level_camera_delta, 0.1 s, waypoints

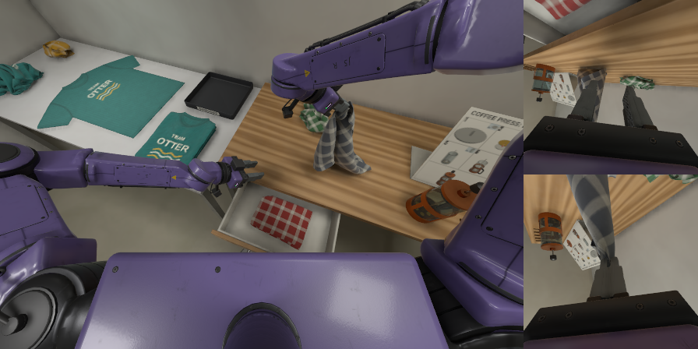R 223 340 399, 78 57 25, -30 0 95, 3. L -19 543 306, 74 55 39, -46 -1 89, 42. Base. Head 0 62. Camera 1522, 0 88 47, 100 0 0

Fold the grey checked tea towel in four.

R466515488499499502497 L498502500500504501500 B500500500 E500499
